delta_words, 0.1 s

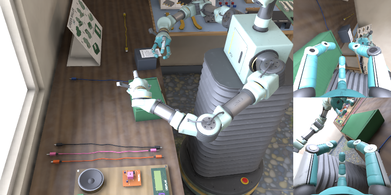R 109 937 1317, -10 18 -98, -13 97 19, 30, tips 0 -23 147, 20 11 146, -20 12 147. L -14 931 1091, -10 37 92, -23 -91 34, 37, tips 0 27 147, 23 -13 146, -24 -14 146. Base. Camera 1892, 2 69 72, 100 -3 0

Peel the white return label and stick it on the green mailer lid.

R right 6 down 15 away 42 tipnear 1 cw 2 tipleft 13 open 1t500500500i500500500m500500500 L right 0 tipaway 0 open 1t500500500i500500500m500500500 B500500500
